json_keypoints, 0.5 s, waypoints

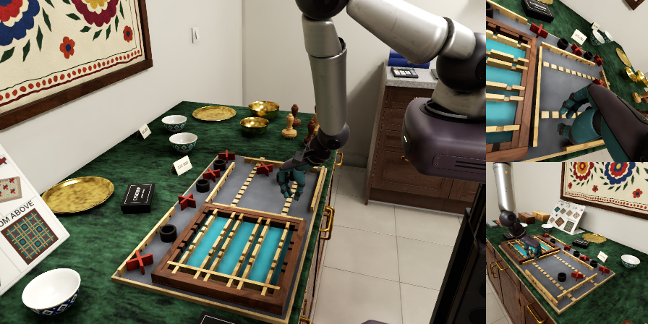R 406 -23 85, -5 2 -100, 88 -48 -5, 14, tips 15 32 125, 24 61 126, 7 62 126, -10 40 66, -21 39 59. Base. Camera 256 861 643, 28 -84 -46, -95 -32 -1
{"arm": {"points": [411.8, -24.8, 205.0, 390.9, -14.3, 86.1, 421.0, -30.8, 84.3], "thumb": [14.5, 32.2, 124.7], "index": [24.0, 61.4, 125.8], "middle": [6.7, 61.6, 125.8], "ring": [-10.2, 39.9, 65.9], "little": [-21.5, 39.0, 59.5]}, "base": [0.0, 0.0, 0.000]}

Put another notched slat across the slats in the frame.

{"arm": {"points": [355.0, -185.0, 191.3, 338.3, -185.5, 71.2, 372.6, -185.3, 71.4], "thumb": [14.6, 33.0, 124.8], "index": [24.1, 62.0, 125.9], "middle": [6.7, 61.4, 125.7], "ring": [-10.2, 39.8, 65.9], "little": [-21.2, 38.9, 59.4]}, "base": [-0.1, 0.2, 0.000]}
